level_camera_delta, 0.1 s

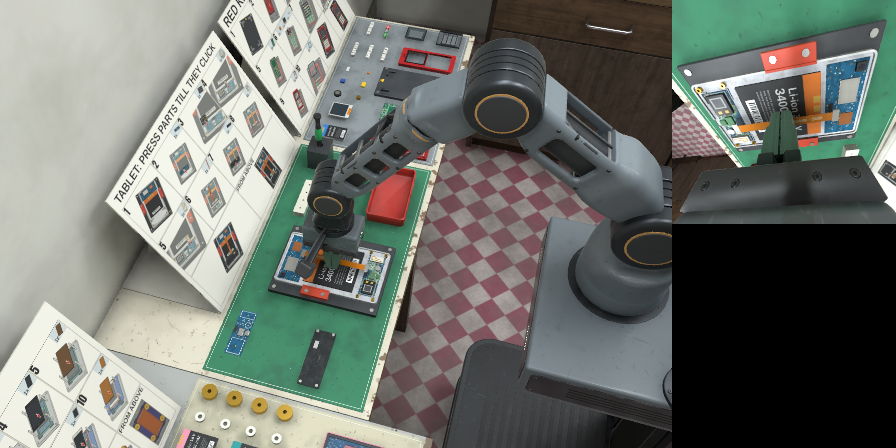R -16 1077 743, 0 100 0, -96 0 28, 0. Base. Camera 1121, -1 80 60, 100 1 0

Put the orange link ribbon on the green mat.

R490485481 B500500500
